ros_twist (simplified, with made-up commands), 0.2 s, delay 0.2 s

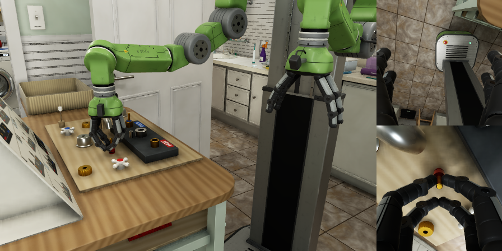R 557 -279 46, 0 0 -100, -63 77 0, 5, tips 18 -10 146, 18 11 147, -18 5 146, -18 -8 146. L 337 193 199, 0 0 -100, 0 -100 0, 126, tips 18 74 147, 18 -74 147, -18 -74 147, -18 74 147. Base. Camera 1008 458 406, -69 -64 -34, -68 73 1

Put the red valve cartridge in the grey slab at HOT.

right_twist: {linear: {x: -0.005, y: 0.004, z: 0.021}, angular: {x: 0.00, y: 0.00, z: 0.00}}
right_gripper: {position: 0.000}
right_thumb: {thumb_x: 0.000, thumb_y: 0.000, thumb_z: 0.000}
right_index: {index_x: 0.000, index_y: 0.000, index_z: 0.000}
right_middle: {middle_x: 0.000, middle_y: 0.000, middle_z: 0.000}
right_ring: {ring_x: 0.000, ring_y: 0.000, ring_z: 0.000}
left_twist: {linear: {x: 0.000, y: 0.000, z: 0.000}, angular: {x: 0.00, y: 0.00, z: 0.00}}
left_gripper: {position: 0.126}
left_thumb: {thumb_x: 0.000, thumb_y: 0.000, thumb_z: 0.000}
left_index: {index_x: 0.000, index_y: 0.000, index_z: 0.000}
left_middle: {middle_x: 0.000, middle_y: 0.000, middle_z: 0.000}
left_ring: {ring_x: 0.000, ring_y: 0.000, ring_z: 0.000}
cmd_vel: {linear: {x: 0.000, y: 0.000}, angular: {z: 0.00}}
